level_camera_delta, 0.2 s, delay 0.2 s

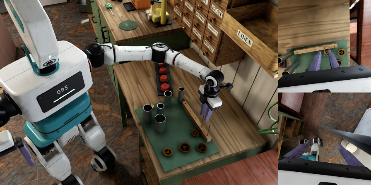R -426 732 354, 0 100 1, -84 0 -54, 128. L 313 994 781, 0 100 0, 33 0 -94, 30. Base. Camera 1128, -1 72 69, 100 2 0

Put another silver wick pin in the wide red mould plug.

R500500500 L501556500500500500500 B500500500
